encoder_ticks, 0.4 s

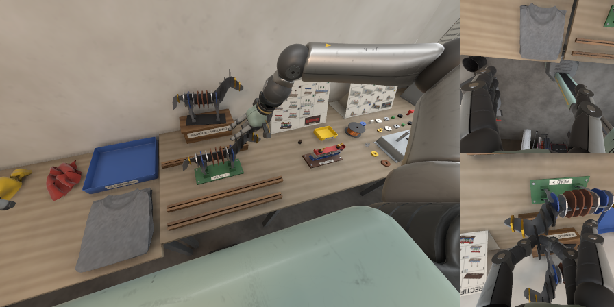R joints 110 54 -109 117 -67 -2 62, 545 -227 292, 29 14 -95, -3 99 13, 0, tips 0 -8 144, 23 83 144, 0 8 146, -23 79 145. L joints 14 135 -4 125 -72 42 -146, 340 445 460, 0 0 -100, 0 -100 0, 126, tips 0 76 145, 23 -74 147, 0 -74 147, -23 -74 147. Torso joints 887. Base. Head -16 53. Camera 125 -20 755, 57 -17 -80, -28 -96 0
3299,2659,807,3377,1283,2021,2751,0,0,-8,144,23,83,144,0,8,146,-23,79,145,2210,3585,1997,3468,1234,2530,390,126,0,76,145,23,-74,147,0,-74,147,-23,-74,147,887,0,0,2048,1865,2655

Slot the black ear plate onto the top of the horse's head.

3285,2660,804,3376,1294,2008,2745,0,0,6,138,23,87,141,0,-14,135,-23,80,144,2210,3585,1997,3468,1234,2530,390,126,0,76,145,23,-74,147,0,-74,147,-23,-74,147,887,0,0,2048,1866,2654
